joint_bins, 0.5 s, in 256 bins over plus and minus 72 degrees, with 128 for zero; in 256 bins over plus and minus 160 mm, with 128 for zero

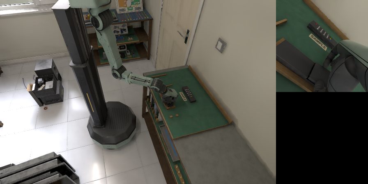R joints 32 8 97 25 -76 -50, 571 -195 59, 5 -8 -100, 96 29 2, 26, tips 22 25 130, 22 85 131, 8 54 76, -14 51 67. Torso joints 696. Camera 334 -1015 1087, -1 66 -75, 100 3 0

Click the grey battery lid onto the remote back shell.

132 132 120 137 122 129 23 128 128 128 128 128 128 128 128 128 128 128 128 128
